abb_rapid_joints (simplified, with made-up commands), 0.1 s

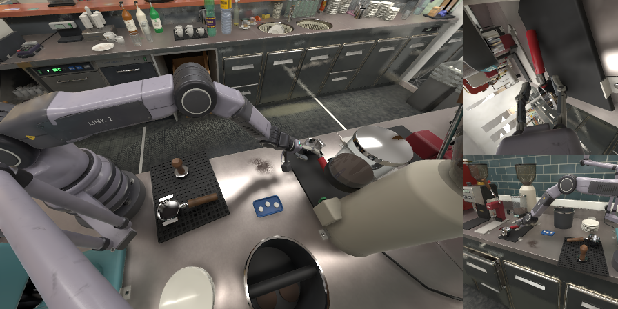R joints 45 79 60 -145 22 69, 489 -544 83, 44 -74 -51, -19 48 -86, 40. Camera 43 -463 557, 51 30 -81, 50 -86 0
MoveAbsJ [44.7,79.2,60.2,-145.1,21.5,69.1], v10, fine, tool0;
g_MoveTo 39.6;

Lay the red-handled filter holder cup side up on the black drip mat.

MoveAbsJ [45.0,83.8,50.0,-131.6,16.3,55.3], v600, fine, tool0;
